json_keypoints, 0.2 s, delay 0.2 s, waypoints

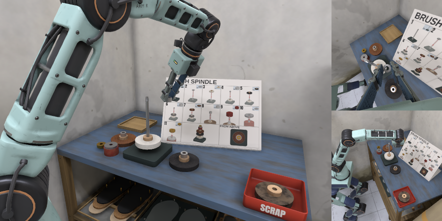R 543 173 241, -1 53 -85, 100 3 1, 25. Base. Camera 22 -424 443, 61 72 -31, 76 -65 0
{"arm": {"points": [543.9, 108.8, 342.4, 520.0, 172.2, 240.8, 565.1, 173.7, 241.1]}, "base": [0.0, 0.0, 0.000]}

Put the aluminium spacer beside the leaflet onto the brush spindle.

{"arm": {"points": [510.8, 143.6, 379.4, 471.3, 198.7, 278.4, 510.6, 211.5, 278.4]}, "base": [0.3, 0.5, 0.000]}
